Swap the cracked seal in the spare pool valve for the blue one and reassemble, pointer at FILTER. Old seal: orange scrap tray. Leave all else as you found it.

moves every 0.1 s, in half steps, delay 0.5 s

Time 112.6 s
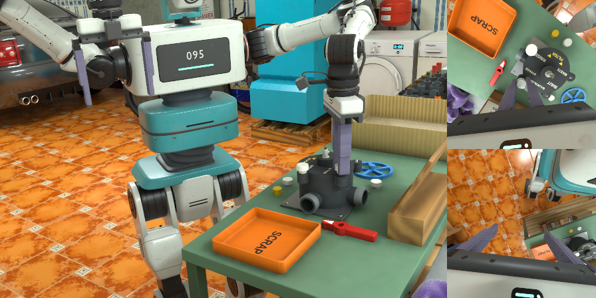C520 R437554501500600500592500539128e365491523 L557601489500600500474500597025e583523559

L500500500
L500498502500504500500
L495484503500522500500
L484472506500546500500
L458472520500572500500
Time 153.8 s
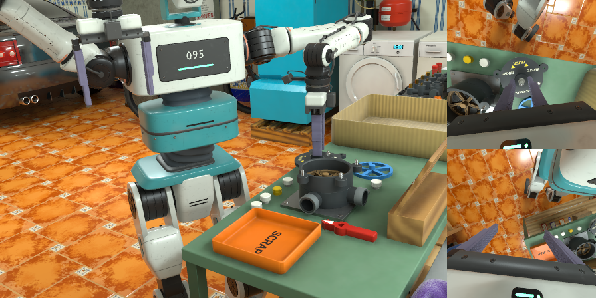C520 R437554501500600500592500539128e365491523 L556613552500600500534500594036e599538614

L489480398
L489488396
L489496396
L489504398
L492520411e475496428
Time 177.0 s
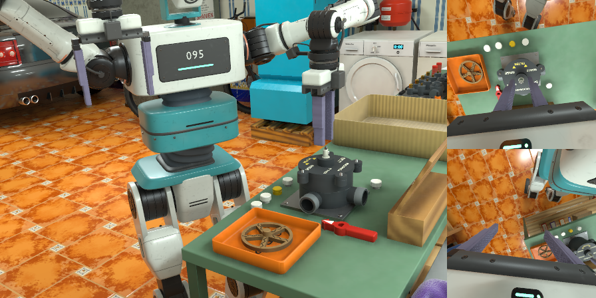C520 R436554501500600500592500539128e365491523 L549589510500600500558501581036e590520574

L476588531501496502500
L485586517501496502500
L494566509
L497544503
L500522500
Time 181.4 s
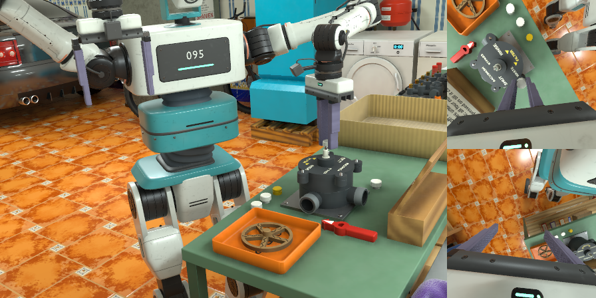C520 R436554501500600500592500539128e365491523 L557599525500600500456500590025e596525589

L500516500
L500514500500508500500
L500506500500546500500
L500506500500586500500e500506498
L500506500500606500500
L500506500500610500500e500506498
L500506500500610500500
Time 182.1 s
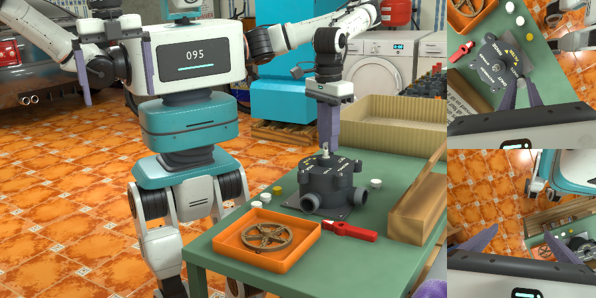C520 R437554501500600500592500539128e365491523 L557602525500600500456500590025e596525588

L500506500500610500500
L500506500500610500500e500506498
L500506500500610500500
L500506500500610500500
L500506500500610500500e500506498
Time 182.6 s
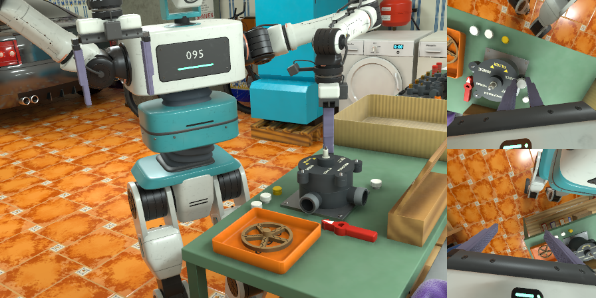C520 R436554501500600500592500539128e365491523 L557602525500600500539500592025e597527588

L500506500500610500500
L500506500500610500500
L500506500500610500500e500506498
L500506500500610500500
L500506500500610500500e500506498
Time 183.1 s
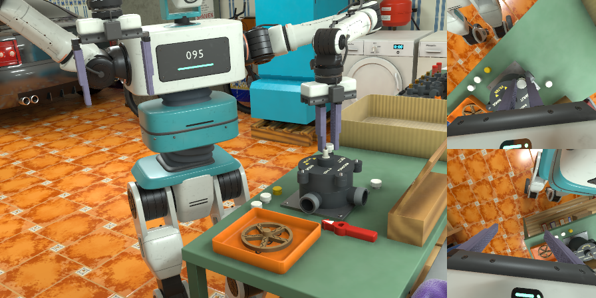C520 R436554501500600500592500539128e365491523 L557602525500600500599500513025e597529588

L500506500500610500500
L500504500498610500500e501500504
L500502500498610500500
L500502500500610500500
L500500500500610500500
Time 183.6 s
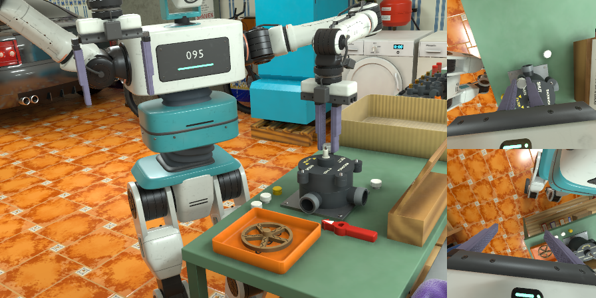C520 R436554501500600500592500539128e365491523 L557602525500600500561500421025e597530588

L500498500498610500500e501500504
L500496500500608500500
L500494500500608500500
L500492498498608500500
L500492498500608500500e500502498
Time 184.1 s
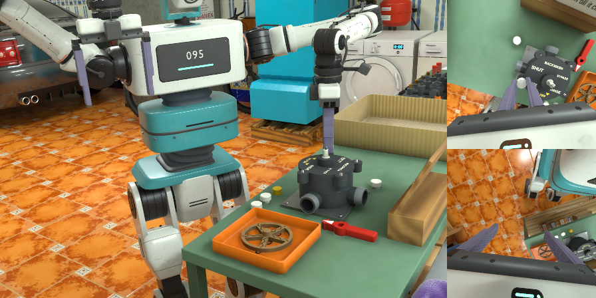C520 R436554501500600500592500539128e365491523 L557602525500600500463500407025e597532588

L500492498500602500500e500496500
L500492498498564500500
hold
hold
hold
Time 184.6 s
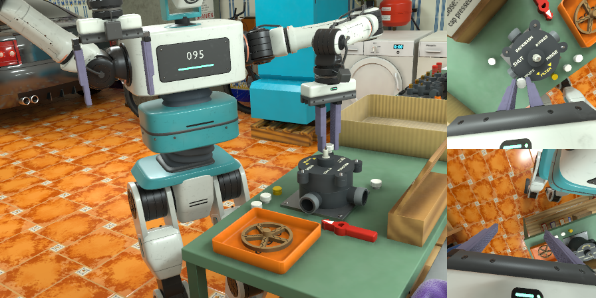C520 R437554501500600500592500539128e365491523 L557602525500600500401500485025e598533588

L500492500498504500510
hold
L500492500500500500500
L500492498500488500500
L500492498498450500500
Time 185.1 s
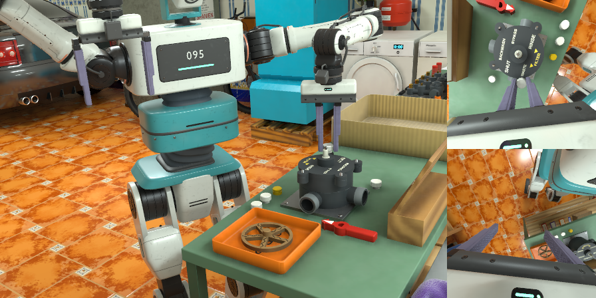C520 R437554501500600500592500539128e365491523 L557602525500600500403500523025e598533588

L499502504500412500500
L500504502502394500500e500496500
L500502502502392500500
L500502502500392500500e500494502
L500502500500392500500
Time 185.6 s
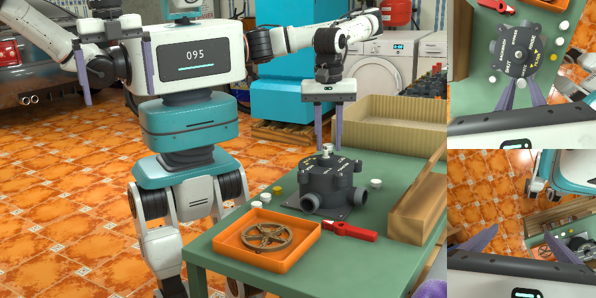C520 R436554501500600500592500539128e365491523 L557601524500600500401500516035e598532588

L500500500500390500500
L500502500500390500500e500492502
L500502500500392500500
L500500500500392500500
L500500500500392500500e500494502
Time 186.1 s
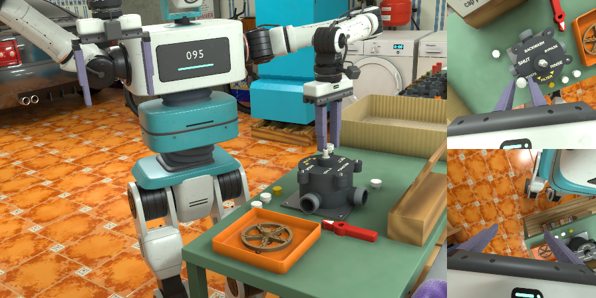C520 R436554501500600500592500539128e365491523 L557601525500600500433500426035e597531588

L500500500500392500500
L498500500500392500500
L500502500500390500500e498492500
L500502500500390500500
L500500500500392500500
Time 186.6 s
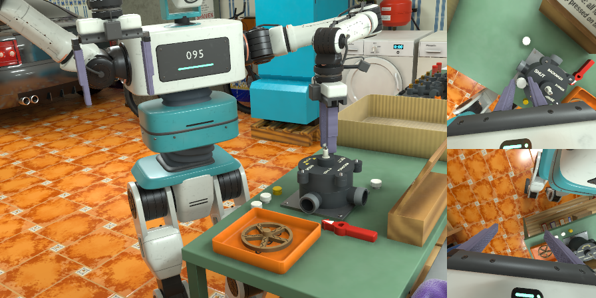C520 R436554501500600500592500539128e365491523 L557601525500600500531500405035e597530588

L500500500500392502500e499490504
L500500500500392502500
L500500500500392500500
L500502502502392500500
L500502500500390500500e498492500
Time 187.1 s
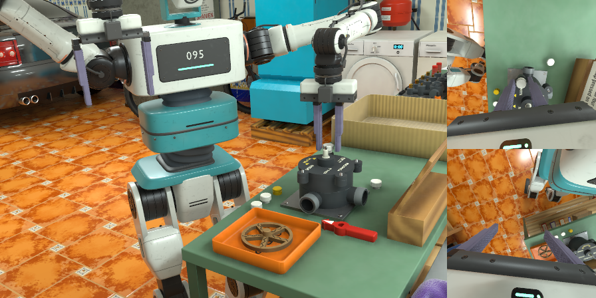C520 R437554501500600500592500539128e365492523 L557602524500600500595500469035e597529588

L500500500500390500500
L500500500500392500500
L500500500500392502500e499492504
L500502500500392502500
L500500500500398500465
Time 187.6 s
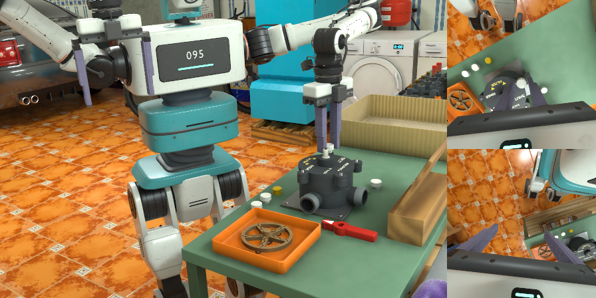C520 R436554501500600500592500539128e365491523 L557602525500600500568500574035e597527588

L500500500500434500500
L500500500500474500500
L500500500500496500500
L500500500500512500500
L500500500500550500500
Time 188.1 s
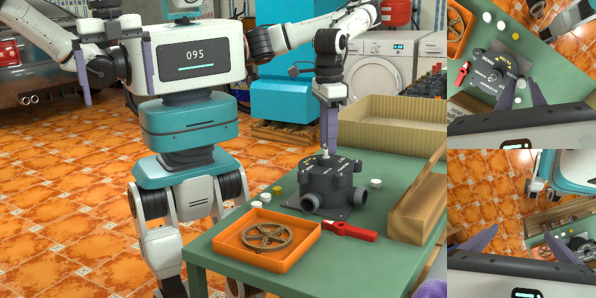C520 R437554501500600500592500539128e365491523 L557602525500600500481500598035e596525588

L500500500500590500500e500500500
L500500500500606500500
L500500500500608500500
L500500500500608500500e502506500
L500500500498608500500
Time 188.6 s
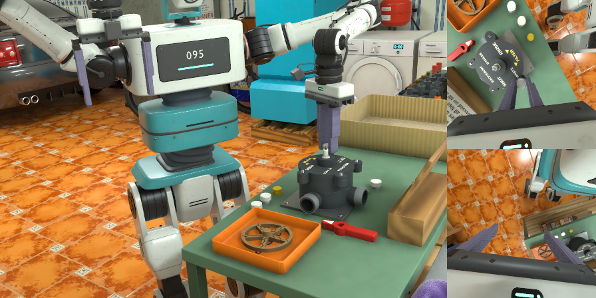C520 R437554501500600500592500539128e365491523 L557602525500600500460500592025e596526588

L500500500498608500500
L500500500500608500500e502504500
L500500500500608500500
L500500500498610500500
L500500500500610500500e501504502
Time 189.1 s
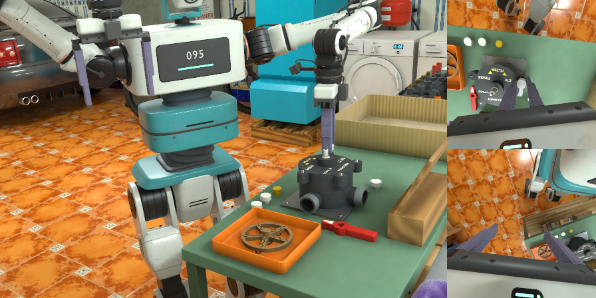C520 R437554501500600500592500539128e365492523 L557602525500600500556500583025e597527588

L500500500500608500500
L500500500500608500500
L500500500500608500500e501500502
L500500500500608500500
L500500500500608500500
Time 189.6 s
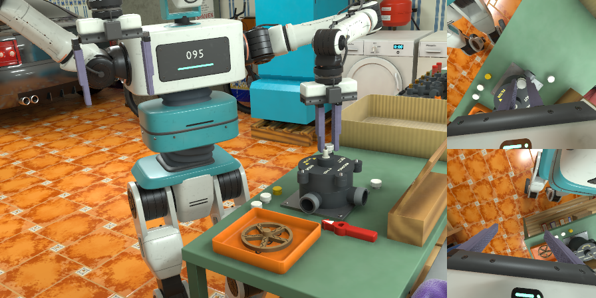C520 R436554501500600500592500539128e365491523 L557602525500600500600500493025e597529588

L500500500500608500500
L500500500500610500500e500500500
L500500500500610500500
L500500500500608500500
L500500500500608500500
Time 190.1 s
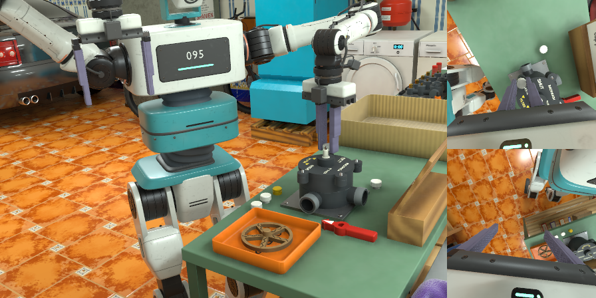C520 R436554501500600500592500539128e365491523 L557602525500600500554500416025e597530588

L500500500500608500500e500500500
L500500500500608500500
L500500500500608500500
L500500500500608500500
L500500500500602500510e500500500
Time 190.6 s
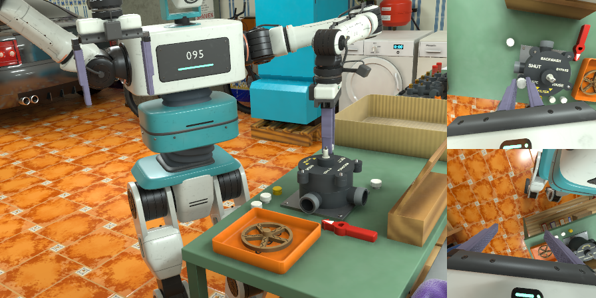C520 R437554501500600500592500539128e365491523 L557602525500600500446500416025e598532588

L500500500500562500500
L500500500500522500500
hold
hold
hold
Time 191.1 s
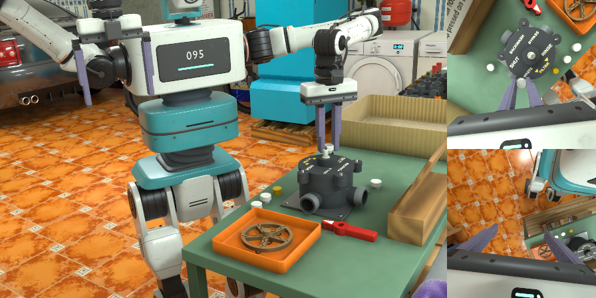C520 R437554501500600500592500539128e365492523 L557602525500600500400500503025e598533588

L500500500500452500500
L500500500500406500500
L500500500500392500500e500492502
L500500500500392500500
L500500500500392500500
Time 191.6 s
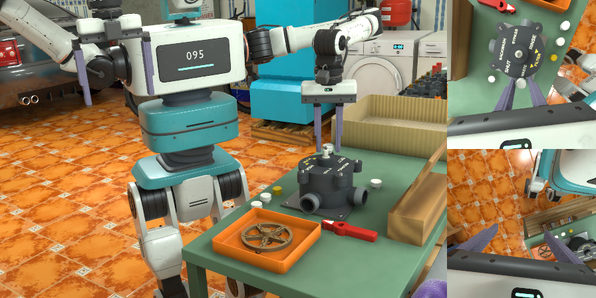C520 R437554501500600500592500539128e365492523 L557602525500600500402500522035e598533588

L500500500500392500500
L500500500500392500500e498492500
L500500500500392500500
L500498500500390500500
L500500500500390500500e498490500
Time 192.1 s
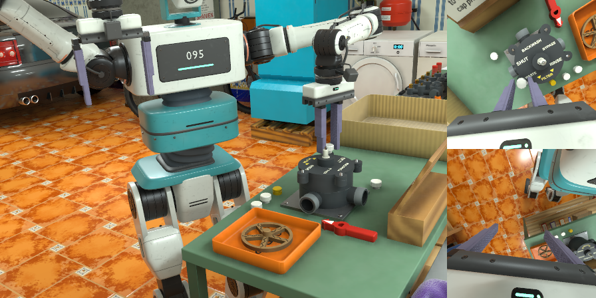C520 R436554501500600500592500539128e365491523 L557602525500600500427500431035e598532588

L500500500500392500500
L500500500500392500500
L500500500502392500500
L500500500502392500500e499492498
L500500500500392500500
